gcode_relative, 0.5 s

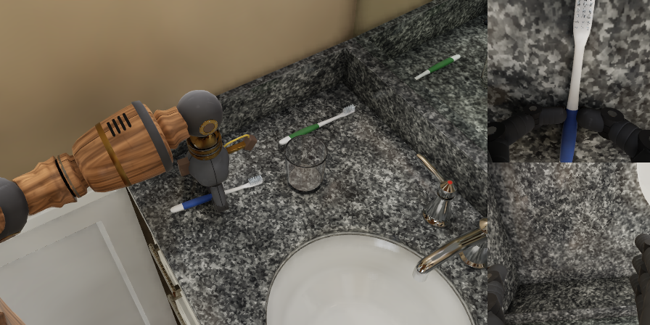R 700 -237 202, 0 0 -100, 0 100 0, 126, tips 0 -75 145, 23 74 147, 0 74 147, -23 74 147. L 462 453 0, 0 0 -100, -14 -99 0, 8, tips 0 16 128, 23 -100 131, 0 -10 129, -23 -100 131. Camera 251 -154 879, 27 57 -77, 87 -48 -6

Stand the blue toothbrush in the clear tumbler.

T1 G91 G1 X0.9 Y-2.8 Z0.1 A0.0 B0.0 C-0.1 S126.1
T2 G91 G1 X7.9 Y-7.1 Z44.3 A0.4 B-2.9 C0.5 S0.0
T2 M100 (thumb) 0.0 -1.8 0.2
T2 M100 (index) 0.0 3.2 2.4
T2 M100 (ring) 0.0 5.0 4.3
